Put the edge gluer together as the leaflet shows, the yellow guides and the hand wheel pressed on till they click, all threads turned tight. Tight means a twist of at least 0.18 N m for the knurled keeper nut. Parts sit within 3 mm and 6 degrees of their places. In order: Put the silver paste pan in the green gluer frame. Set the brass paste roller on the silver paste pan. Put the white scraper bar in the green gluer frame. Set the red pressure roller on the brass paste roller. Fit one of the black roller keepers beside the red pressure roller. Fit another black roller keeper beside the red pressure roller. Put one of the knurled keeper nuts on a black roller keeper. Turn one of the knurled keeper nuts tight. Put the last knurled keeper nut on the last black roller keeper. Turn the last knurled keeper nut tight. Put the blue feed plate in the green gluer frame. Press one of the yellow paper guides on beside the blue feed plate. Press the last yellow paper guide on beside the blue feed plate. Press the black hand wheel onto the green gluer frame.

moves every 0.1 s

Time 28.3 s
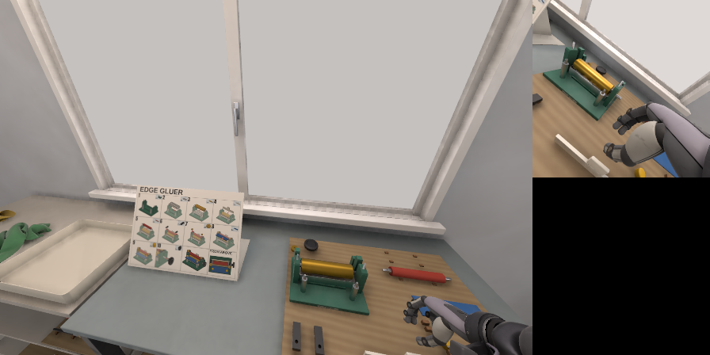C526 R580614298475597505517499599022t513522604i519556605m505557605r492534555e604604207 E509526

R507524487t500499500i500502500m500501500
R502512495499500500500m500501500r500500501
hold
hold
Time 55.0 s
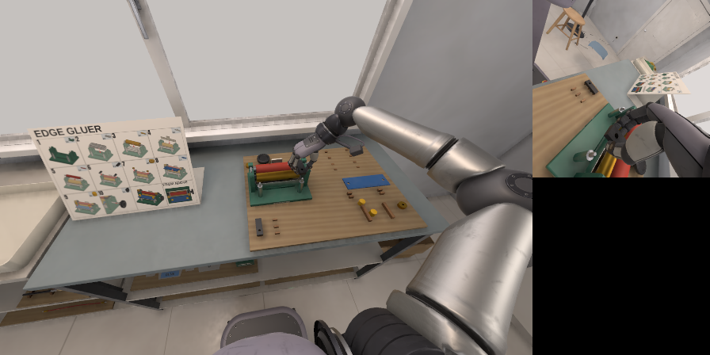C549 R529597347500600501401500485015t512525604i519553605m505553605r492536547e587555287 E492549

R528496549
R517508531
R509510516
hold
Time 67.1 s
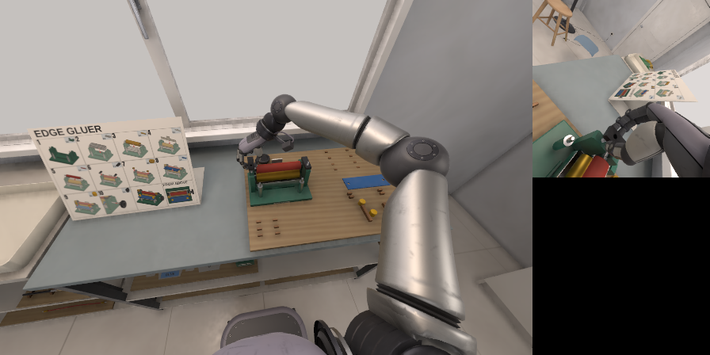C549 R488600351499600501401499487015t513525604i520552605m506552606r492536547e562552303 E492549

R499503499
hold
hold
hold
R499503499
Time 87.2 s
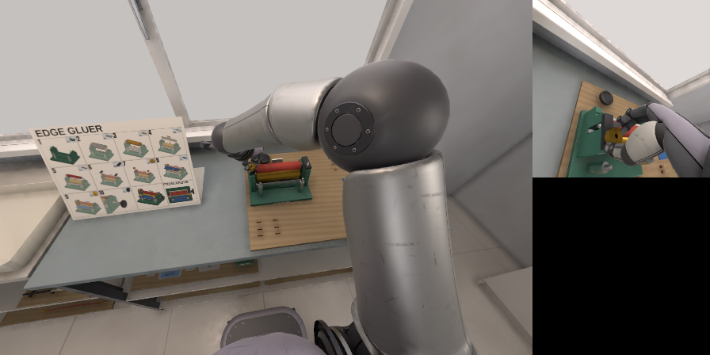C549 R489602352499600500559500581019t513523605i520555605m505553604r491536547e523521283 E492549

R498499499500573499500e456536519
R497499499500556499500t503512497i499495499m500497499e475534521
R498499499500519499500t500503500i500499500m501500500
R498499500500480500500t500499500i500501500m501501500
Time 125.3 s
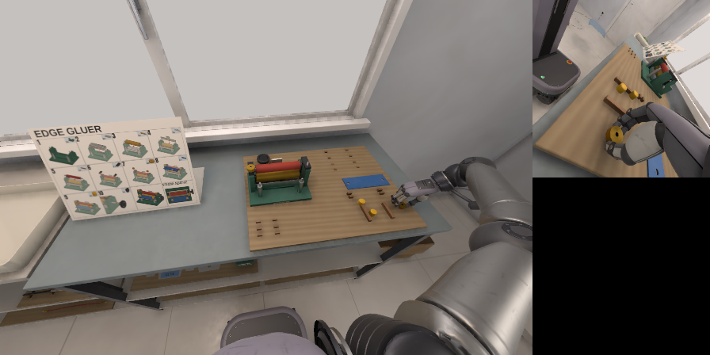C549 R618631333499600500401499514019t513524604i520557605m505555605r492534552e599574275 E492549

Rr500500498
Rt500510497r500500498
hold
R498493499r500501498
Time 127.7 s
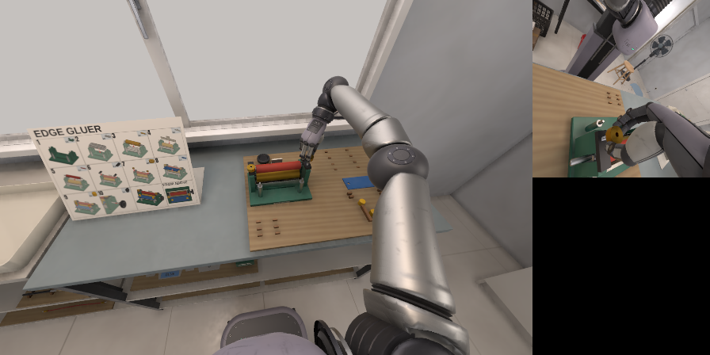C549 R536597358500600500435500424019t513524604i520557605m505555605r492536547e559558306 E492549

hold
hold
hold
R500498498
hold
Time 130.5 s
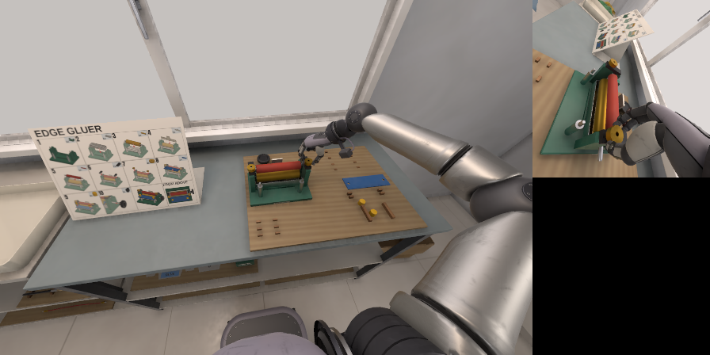C549 R536602358501600499417501556018t513525604i521557605m504555605r492536547e591555283 E492549

R498499498502564501500
R498499498501561501500
R498499498501560501500
R499499498501560501500
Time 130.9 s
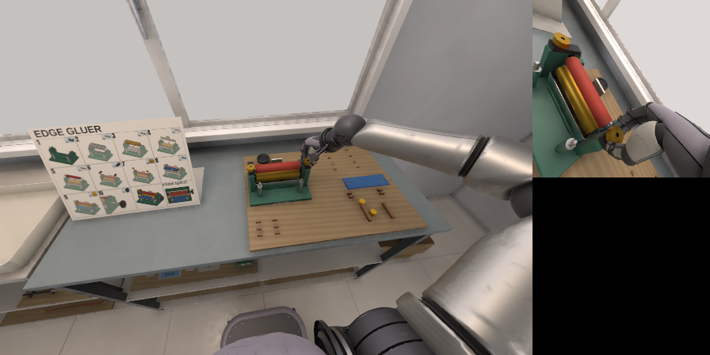C549 R536602357500600500471500596018t512525604i520556605m504555605r492536547e589543277 E492549

R499499498501564500500
R499499499500569500500
R498499499500575499500e435467524
R498499499501578499500
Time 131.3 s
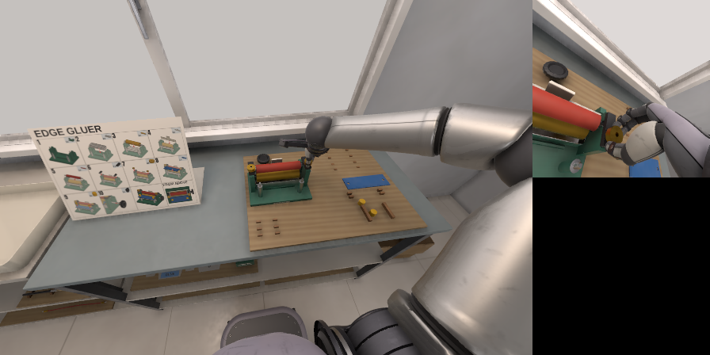C549 R536602357499600499544501590018t512525604i520556605m504555605r492536547e574529281 E492549

R498499499501577498500
R497499499501572498500e440502530
R497499500500549499500t501509498i499495499m500497499
R499498501500511500500t500501500i500499500m500501500
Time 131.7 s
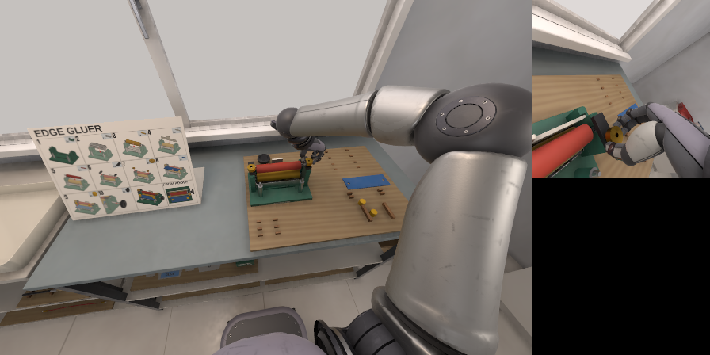C549 R536602357501600500592500539019t512524604i520556605m504555605r492536547e555527290 E492549

R500498501500472501500t500499500i500502500m500501500
R501498500500444501500t501498500i500503500m500502500e546497477
R500499499500429500500t501497500i500504500m500504500
R499499499500423500500t500495500i500505500m500506500r500499502e568516471
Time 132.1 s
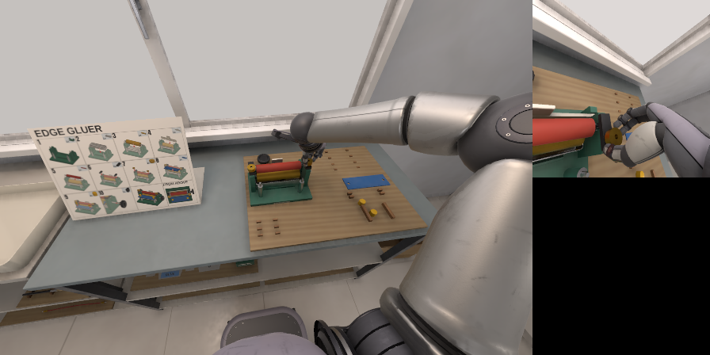C549 R536602358500600499557501582026t513520605i520560605m504558605r492536547e564527285 E492549

R498499499501423500500t500494500i500504500r500499504
R498499499501428500500t500496500m501504500r500498505
R499499499501433500500r500499505e550540486
R499498500501437500500r500499504
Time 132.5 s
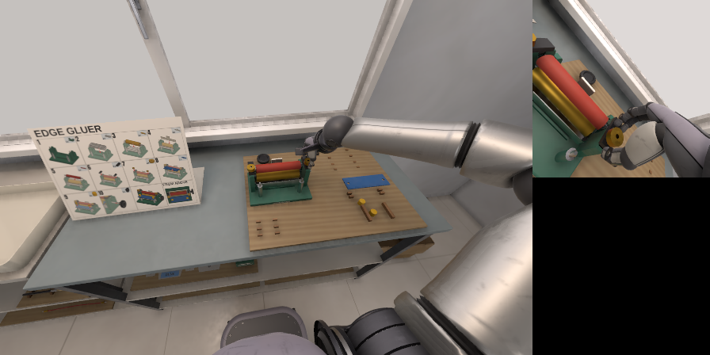C549 R535602357500600499481501598035t513515605i520563605m505563605r492534553e583535278 E492549

R500499500501439500500e533550501
R500499500501438500500
R501499500501437500500r500500501
R500499500501435501500
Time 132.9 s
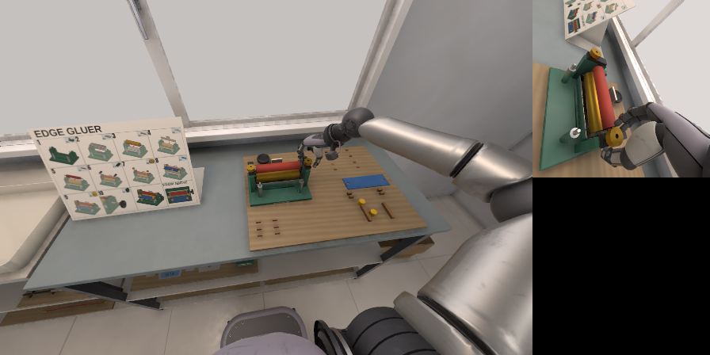C549 R536602357501600499424502565035t513515605i520563605m505563605r492533555e591550280 E492549

R499499500501430501500
R498499500501425502500
R498499499501422502500
R497499499500421502500t500503500i500497500m500498500
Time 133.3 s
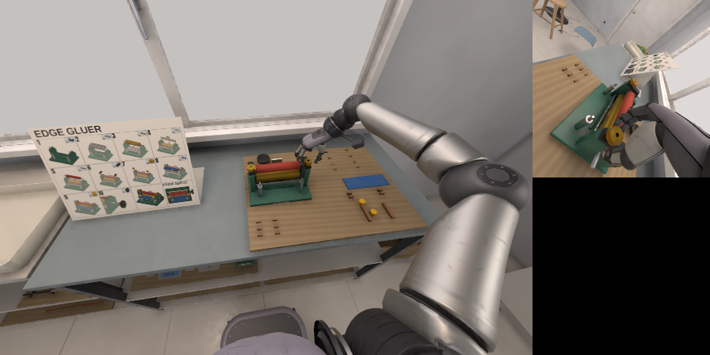C549 R536602358501600500400501490035t513515605i520563605m505563605r492533555e583555291 E492549

R497498499500425502500t500511500i500490500m500490500
R497498499500431501500t500504500i500498500m500499500
R498498498500450501500i500498500m500499500
R499498498500471500500t500504500i500499500m500495500
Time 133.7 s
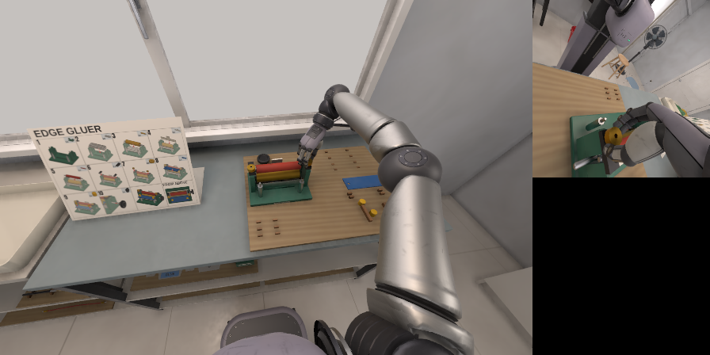C549 R536602357499600500430499428026t513520605i520558606m505559605r492533555e564558304 E492549

Ri500499500m500496500
Rt500500499m500495500
Rt501505498i500497499m500499499
Rt501513496i499493498m500495498r500500498
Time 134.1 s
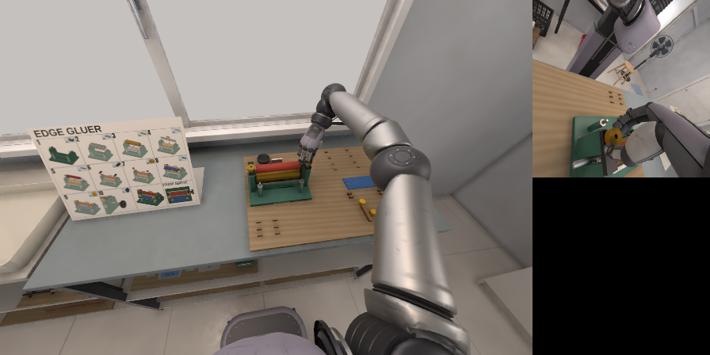C549 R536602357500600500435499424022t513522604i520556605m505556605r492533555e561559305 E492549

R500499499500507499500t502517495i499491498m500494497
R500499499500524499500t501516496r500500497e526499489
R500499499501544499500t501512497i499494499m500495498
R500499499501561500500r500500498
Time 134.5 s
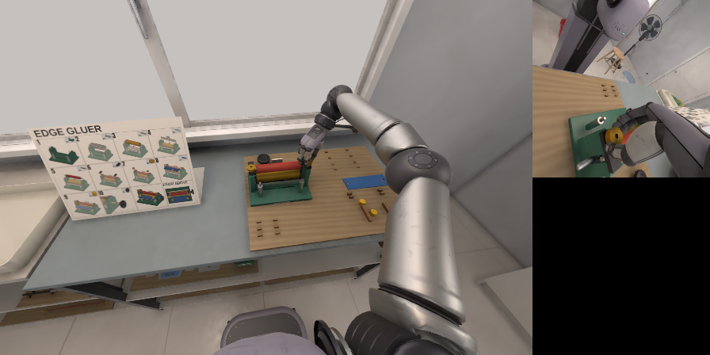C549 R536602358501600500416501445020t512524604i520556605m505556605r492534552e567558303 E492549

R500499499501572500500t502513497i499494498m500494498r500500498
R499499499500577501500t502514496i499492497m500492497r500500498
R499499499500578501500t502516495i498491497r500500498e551490450
R499499499501575502500m499491497r500500498
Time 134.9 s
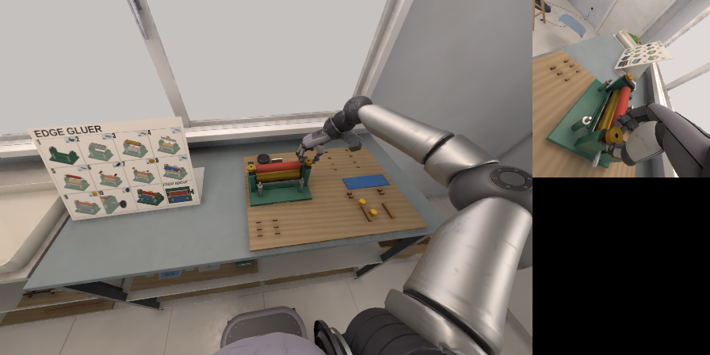C549 R536602358502600499403502525019t512524604i520556605m506556605r492534550e585554289 E492549

R498499499501571502500t503516495r500501498
R498499499502566502500
R498499499501563501500
R498499499501561501500r500501499
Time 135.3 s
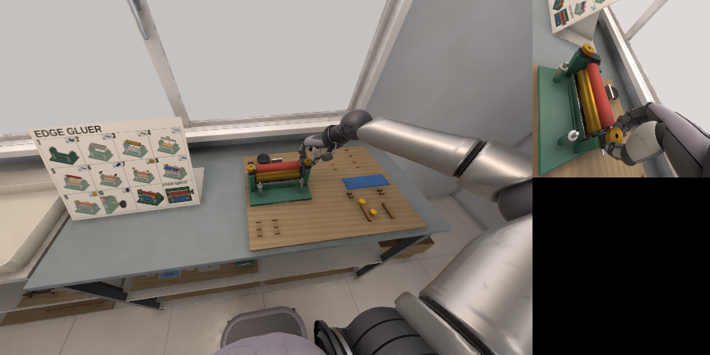C549 R536602358501600499444501583019t513524604i520556605m504555605r492535548e590547279 E492549

R499499499501561501500
R499499499501562501500
R499499500501566500500e449456509
R499499500500572500500r499501499
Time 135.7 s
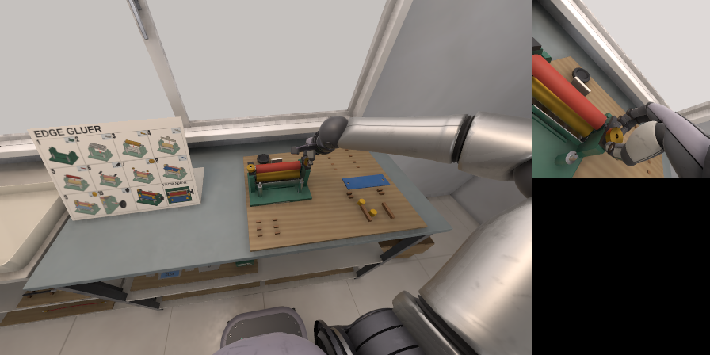C549 R536602357500600499510501600019t512524604i520556605m504555605r492535547e579531278 E492549

R500499500500577499500
R500499500501579499500
R499499500501576499500
R499499500501569499500t501516495i499492498m500494497
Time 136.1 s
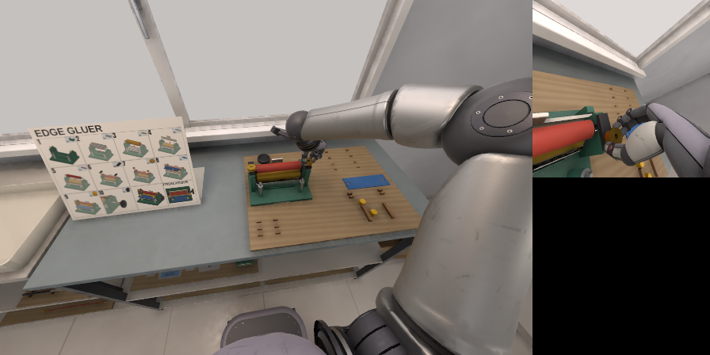C549 R536602358500600500581501558019t513523604i520555605m504554605r491536547e558524286 E492549

R498499499501538499500t500507498i500497499m500497499
R499499499500499499500t501500500i500501500m500501500e499499500
R499499499500461500500t501499500i500502500m500502500e530495485
R500499499500438501500t501497500i500503500m500503500
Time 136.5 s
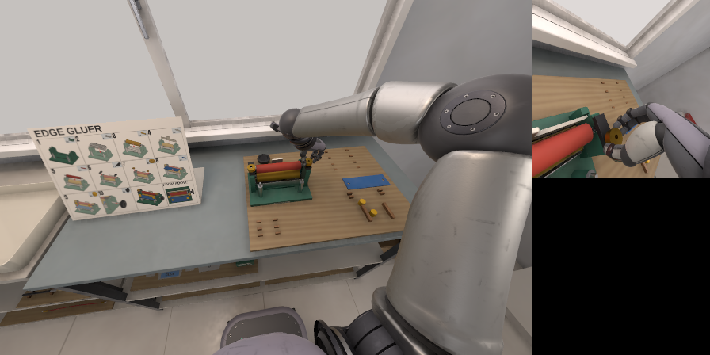C549 R536602358500600500581500558023t513521604i520556605m504556605r491536547e553524288 E492549

R499499499500427501500t500497500i500505500m500504500
R499499498500422500500t499495500i500505500m500505500r500499503e570516473
R498499498501424500500t499496500i500504500m501504500r500499504
R498499499501428500500m501503500r501499504
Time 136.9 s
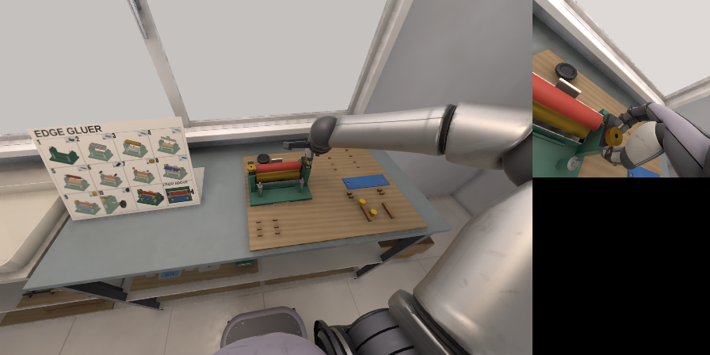C549 R536602357500600499512501599033t513516604i520562605m505562605r491535550e573527280 E492549

R498499500501433500500t500499500r501499505e557549491
R499499500501437500500
R500499500501439500500i500501500r500499504
R501499500501439500500
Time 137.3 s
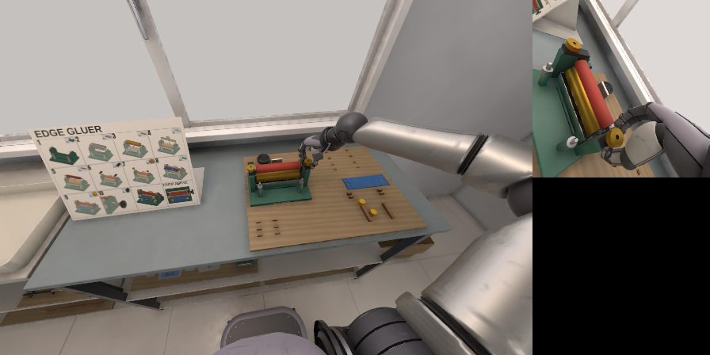C549 R535602357500600499445502584035t513515604i520563605m505563605r492534555e588543278 E492549

R500499500501437501500
R500499500501434501500
R500499500501429501500
R499499499501425501500
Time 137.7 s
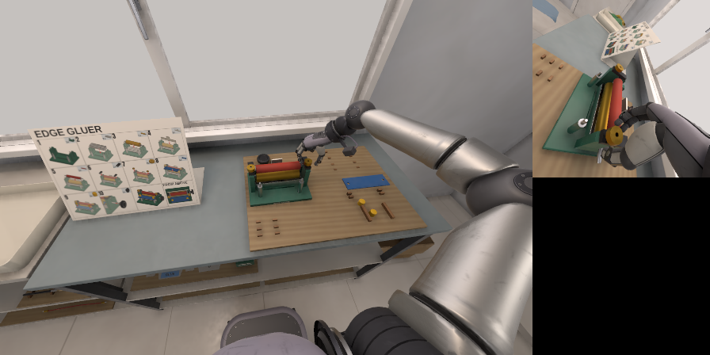C549 R536602358502600499404502527035t513515604i520563605m505563605r492534555e588553285 E492549

R497499499501421502500e452516548
R497499499500421502500t500505500i500496500m500496500
R497499499500426502500t500508500i500492500m500492500
R498499498500437501500t500506499i500498500m500498500
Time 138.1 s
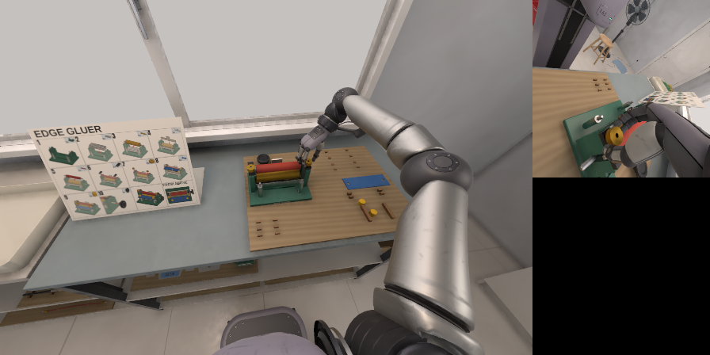C549 R536602358500600500416500446025t513521604i520558605m505558605r492534555e572557300 E492549

R498498498500457500500t500503500i500498500m500498500
R499498498t500499500i500496500m500496500
R500498498500491499500t499499500i500496500m500496500
Ri500496500m500496500
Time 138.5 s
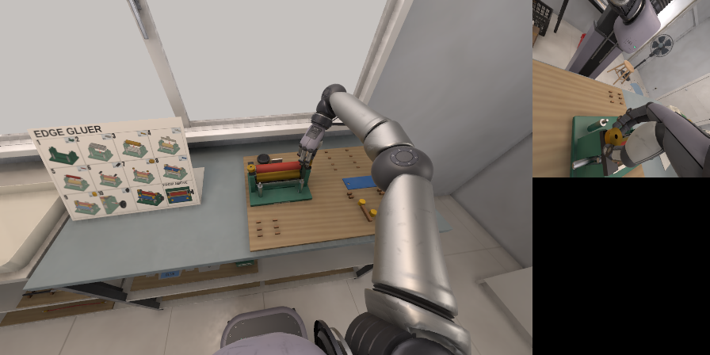C549 R536602357499600500435499424023t513520604i520555605m505555605r492534555e561559305 E492549

R500499499t500506499i500499500m500499500
Rt501511498i499497499m500497499r500500498
Rt501510498
R500499499500512500500t501510498i499496499m500496498r500500497
R499499499500530500500t501511497i499495498m500495497
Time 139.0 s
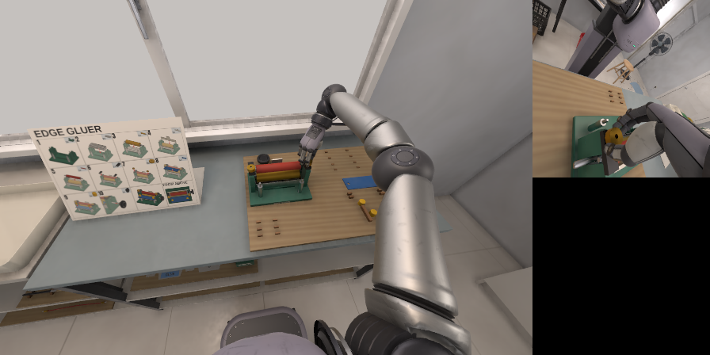C549 R536602357500600500431500428020t512522604i520555605m505555605r492534553e562559305 E492549

R500499499500550500500t501512497m500495498r500500498e550493474
R500499499500565500500t501513497i499493498m499493498r500500498
R500498499500574500500t502513497r500500498
R499499499500578500500t502515496i499491498m500491497r500500498
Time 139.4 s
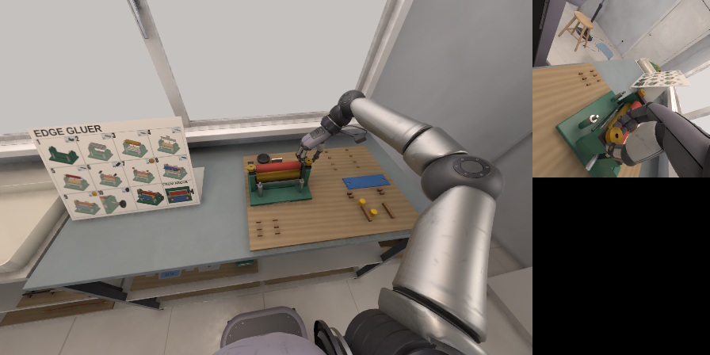C549 R536602358502600500401502488019t512524604i520556605m505555605r492534550e578555295 E492549

R499499499501577501500t502516495i499490497m500490496r500500498e547489452
R499499499501574501500r500501498
R498499499501570502500r500501498
R498499499501566502500
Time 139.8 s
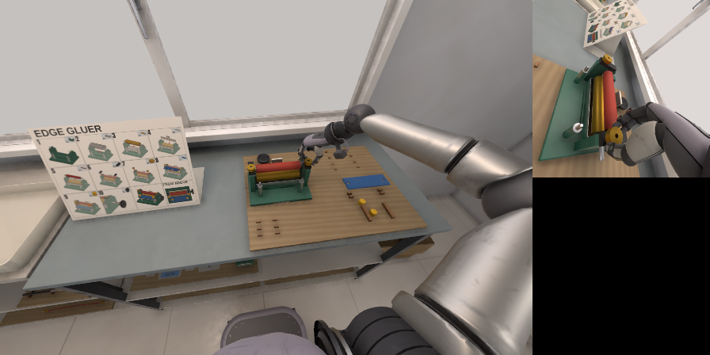C549 R536602358501600499424502564018t512523604i520555605m505554605r492535548e590550282 E492549

R498499499502562501500
R498499499501560501500m500492497r500501499
R499499499501560501500
R499499499501562500500e447447501
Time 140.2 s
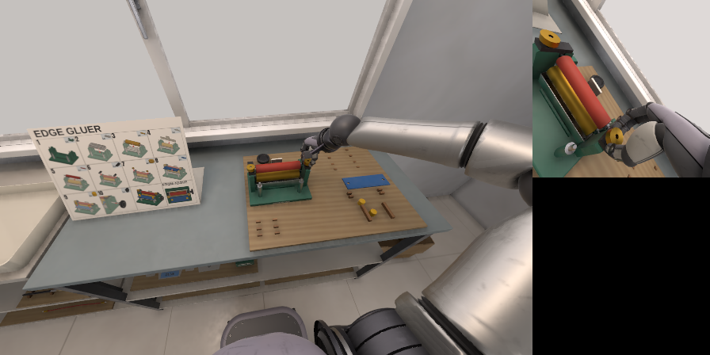C549 R535602358500600499479501598018t510523604i520554605m505554605r492536547e583535277 E492549

R500499499501568500500t505517495i499492498r500501500
R500499499501573499500
R500499500501578499500
R499499500501579499500
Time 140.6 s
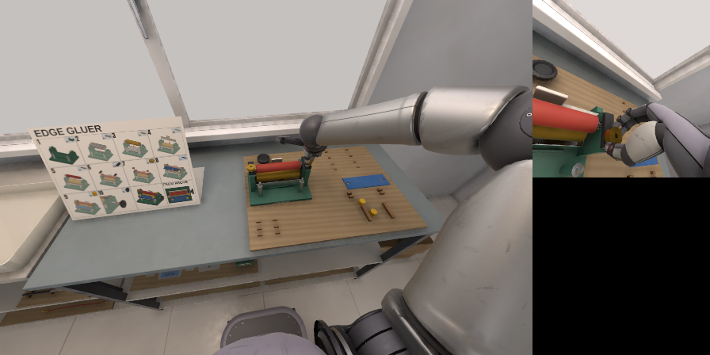C549 R536602358500600499556501583018t513523604i520555605m506554605r492536547e563522281 E492549

R498499500501574499500
R498499500501562499500t502513496i499494498m499494497
R498499500500526500500t501505499i500498499m500498499e480505511
R498499500500488500500t501500500i500501500m500501500
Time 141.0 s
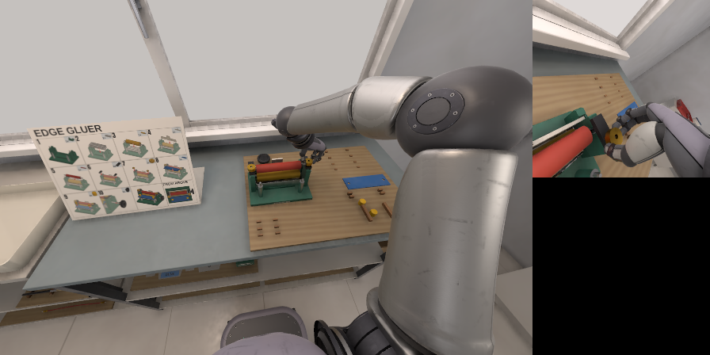C549 R536602357500600500592500539020t512522604i521554605m505554605r492536547e546523288 E492549

R499499499500453500500t501499500i500503500m501502500e536492482
R499499499500434500500t501498500i500504500m500503500
R499499499500424500500t500497500i500505500m500504500
R498499498500422500500t500494499i500506500m500507500r500498504e573516477
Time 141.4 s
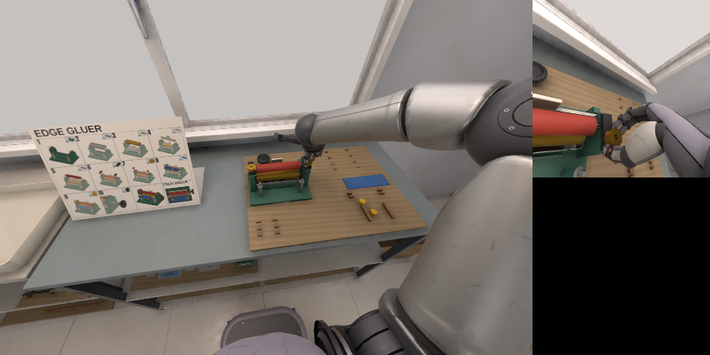C549 R536602358500600499545501589028t513518605i521559605m505558605r492536547e559521282 E492549

R498499498500426500500t499495500r500499504
R498499499501432500500t500498500r500499504e572545489
R499499500501437500500r500499504
R500499500501439500500t500501500r500499504
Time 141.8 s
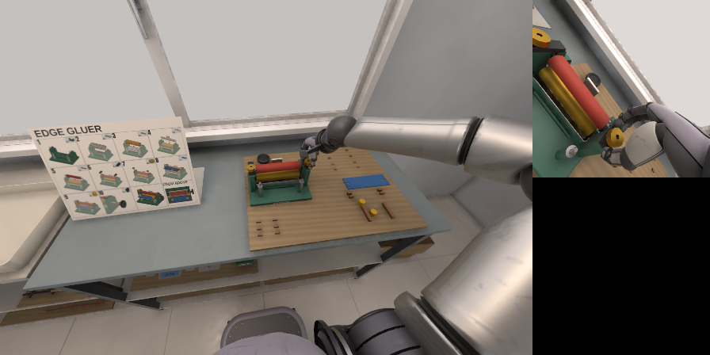C549 R535602357500600499472501596035t513515604i521563605m506563605r492534553e581532277 E492549

R500499500501440500500
R500499500501438500500r500500502
R500499500501435500500
R500499500501431501500
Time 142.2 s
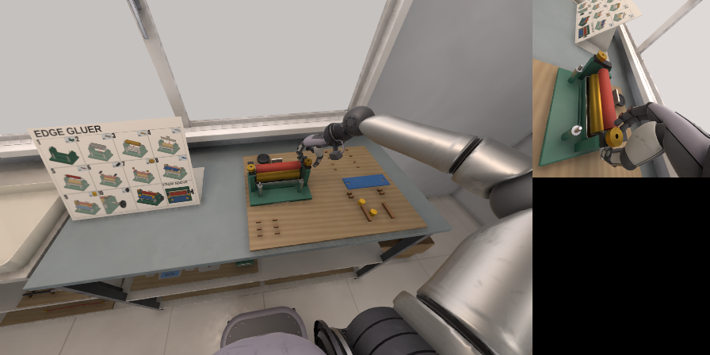C549 R536602358502600499418502557035t513516604i521563605m506563605r492534555e590548281 E492549

R499499500501426501500
R498499499500423502500
R497499499500420502500
R497499499500422502500t500507500i499493500m500493500
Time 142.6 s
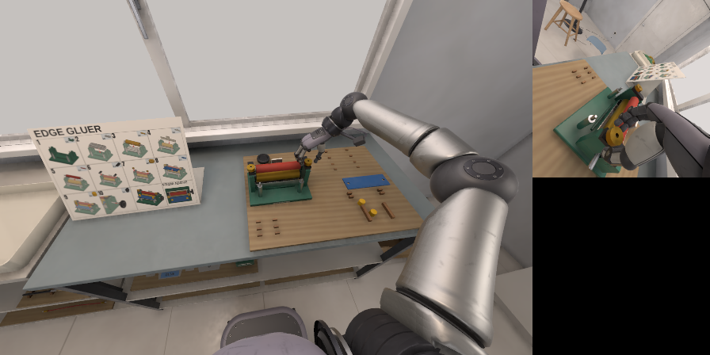C549 R536602358501600500403501477034t513516604i521563605m506563605r492534555e580554293 E492549

R498499499500428501500t500501500i499499500m500499500
R498499498500442501500t500507499i499498500m499497500r500500499
R499498498500463500500t500504500i500497500m500496500r500499500
hold
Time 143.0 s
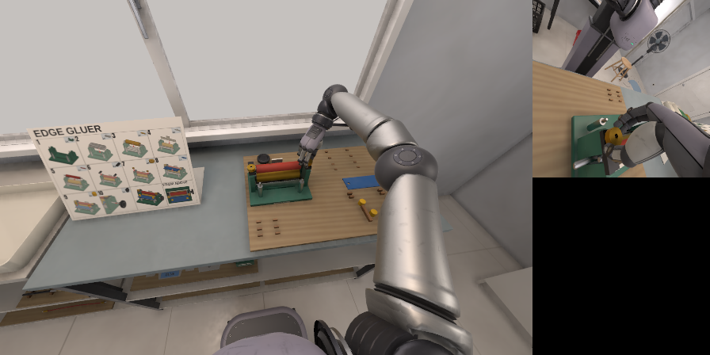C549 R536602357499600500433500426024t513521604i520558605m505557605r492534555e562558304 E492549

Rt500498500m500496500r500500501
Ri500497500m500496500
Ri500496500m500501500
R500499499500502500500i500498500m500499500
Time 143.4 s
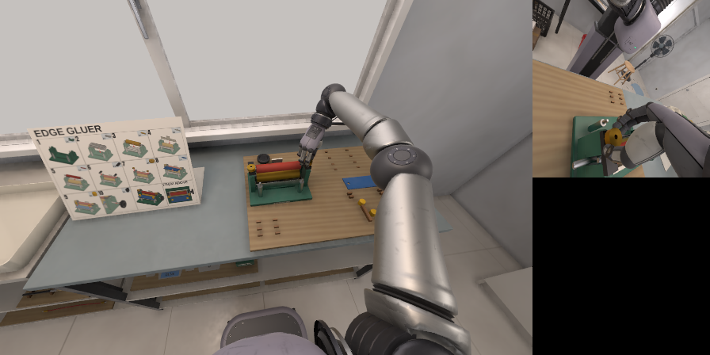C549 R536602357500600500435500424024t513519604i520555605m506556605r492534556e561558305 E492549

R500499500500517500500t500508499m500496499r500500499e519500492
R500500500500536500500t501515497i499495499m499493498r500500497
R500499500500556499500t501518495i499493497m499491496
R500499499500568500500i499492497
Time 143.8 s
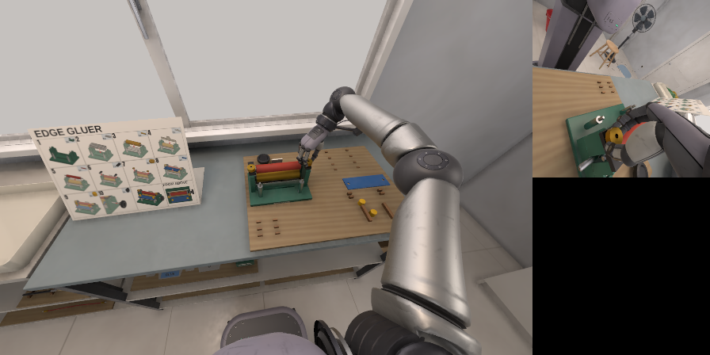C549 R536602358501600500411501455019t513524604i520555605m505555605r492534553e569557301 E492549

R499499499500576500500i499490497m500489495r500500498
R499499499501579501500m500489496r500500498e555488450
R499499499501577501500r500500498
R499499499501574502500r500500498
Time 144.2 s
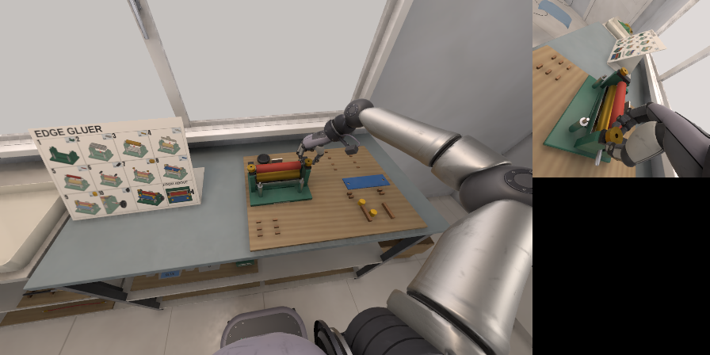C549 R536602358502600499407502537018t512524604i521555605m505555605r492534551e587553287 E492549

R498499499501569502500
R497499499501565502500t502515495r500500498e490450476
R497499498501562501500e461428482
R499499498501562501500
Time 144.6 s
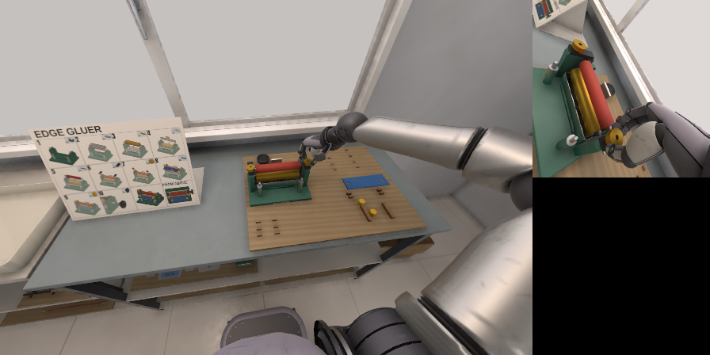C549 R535602358500600499454501589018t510522604i521553604m505554605r492534549e586539278 E492549

R500498498501562500500t505518495i498494498m500491497r500501498
R501498498501565500500
R501498499501570500500e395458502
R500499499501575499500
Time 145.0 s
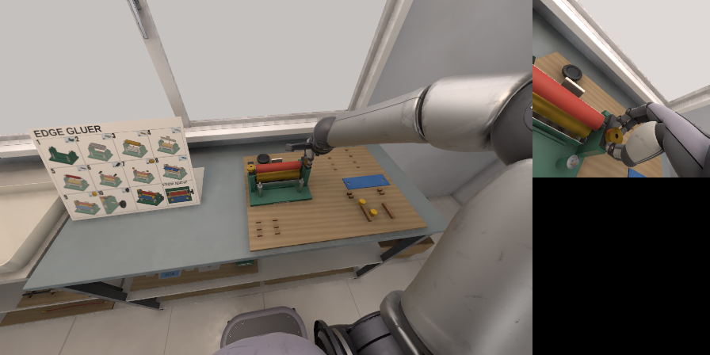C549 R536602357499600499524501597018t512524604i521555605m505555605r492535547e557517276 E492549

R500499500501579499500t504516495i498491497r500501499
R499499500501577499500e435512522
R498499499501572499500
R498499499500549500500t501510498i499495499m500495498
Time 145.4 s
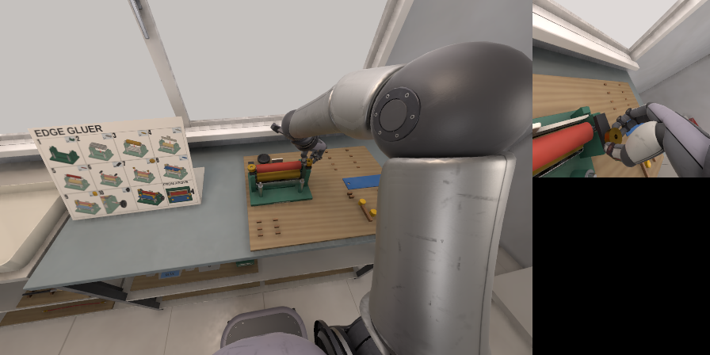C549 R536602358500600500588500548019t513522604i520554605m505553605r492536546e534518282 E492549

R498499499500511500500t500501500i500501500m500499500
R498499499500472500500t500499500i500502500m500502500e516490489
R499499499500444500500t501498500i500503500m500503500
R499500499500429500500t500497499i500504500m500504499
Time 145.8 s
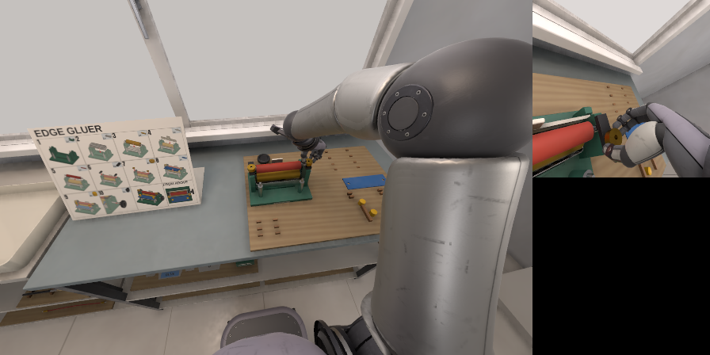C549 R536602358500600500573500568024t514520604i521556605m505556605r492536546e535517281 E492549

R499500498500423500500t500495500i500507501m500508500r500499502e571494481
R498500498500423500500t499495500i500505500r500498505
R498499498500428500500t499497500r500498505
R498499499501433500500t499499500i499501500r500499505
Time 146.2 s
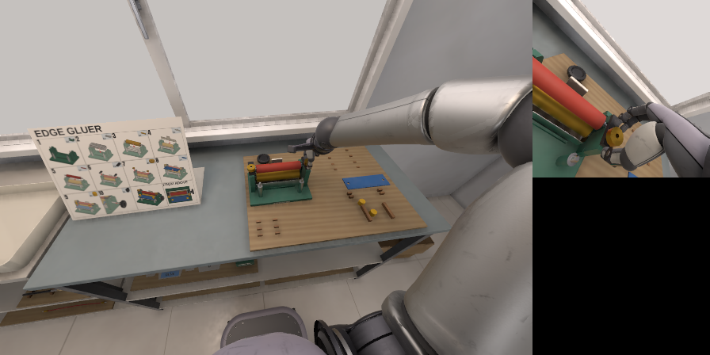C549 R536602357500600499499501600035t513515604i521562605m505563605r492534551e560518277 E492549

R498499500501437500500r500500504e598571503
R500499500501439500500i500501500r500500503
R502499500501438501500m501500500r500500502
R503499500501436501500
